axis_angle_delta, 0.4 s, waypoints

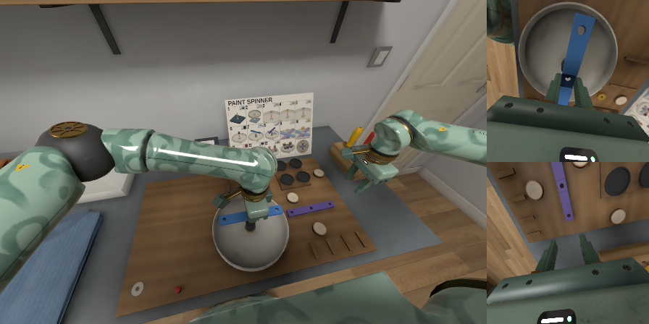R 358 -432 169, 0 0 -100, 100 0 0, 42. L 333 -84 148, 0 0 -100, 100 0 0, 25. Base. Head -12 47. Camera 128 -17 603, 67 -14 -73, -20 -98 0

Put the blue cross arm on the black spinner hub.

right position: 0.0 0.0 0.0
left position: 0.0 0.1 -2.5; gripper: 1.2
base: 0.0 0.0 0.0
